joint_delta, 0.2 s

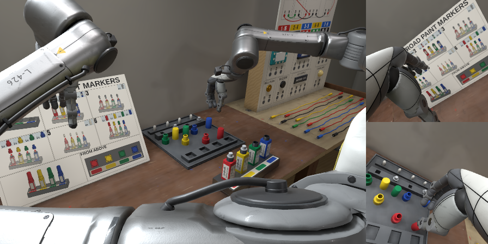R joints 75 69 -65 99 -118 74 -117, 672 -278 157, 0 -1 -100, 98 -22 0, 24, tips 15 31 134, 25 71 135, 7 70 135, -11 44 71. L joints 64 61 -39 123 61 -98 65, 635 227 274, 0 0 -100, -100 0 0, 104, tips 9 10 133, 25 -112 135, 7 -113 135, -11 -113 131. Torso joints 691. Base. Camera 41 371 530, 70 -56 -44, -61 -79 3

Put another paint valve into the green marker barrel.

R499462495392488473464500t500500500i500500500m500500500r500500499 L500500500500501500500500 B500500500
